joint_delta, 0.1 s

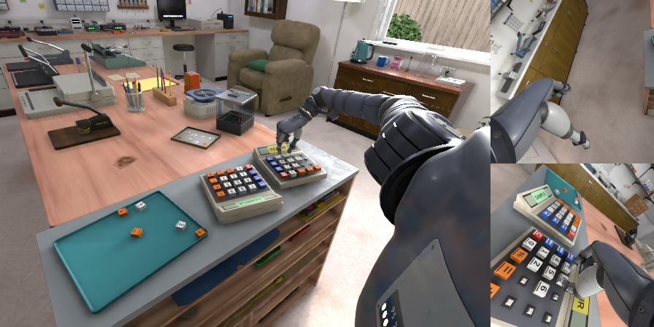R joints 115 111 -121 54 132 -81 -96, 242 -713 64, 10 7 -99, 82 56 12, 15, tips 15 26 125, 15 67 126, 7 44 65, -10 42 57, -22 42 52. L joints 88 51 -61 120 68 -99 61, 503 197 294, 0 0 -100, -100 0 0, 96, tips 15 12 123, 21 -106 124, 4 -106 125, -13 -107 122, -28 -104 102. Torso joints 616. Base. Camera 255 123 534, 13 -83 -55, -98 -19 6

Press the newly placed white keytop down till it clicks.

R496500505533496520525516t500489500i500510500m500501505r500498506l500499503 L500501500501500500500500 B500500500
